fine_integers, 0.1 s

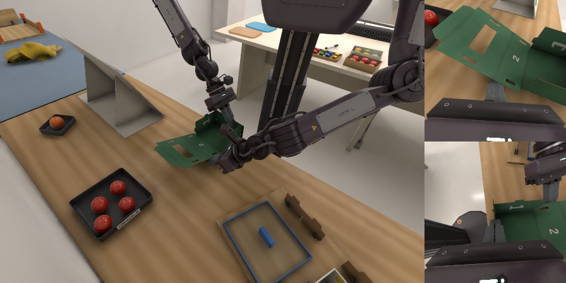R 221 -165 865, 29 58 -76, 90 -45 0, 1. L 392 -186 822, -10 -70 -71, -99 15 0, 0. Base. Camera 848 -42 1373, -69 -22 -69, -32 95 2
22071,-16488,86483,-22561,-13967,-8245,94,39158,-18628,82190,16136,-18703,6632,0,0,0,0

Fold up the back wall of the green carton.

22058,-16481,84919,-22562,-13984,-8217,303,38596,-18434,82715,16124,-18696,6631,39,-10,4,0
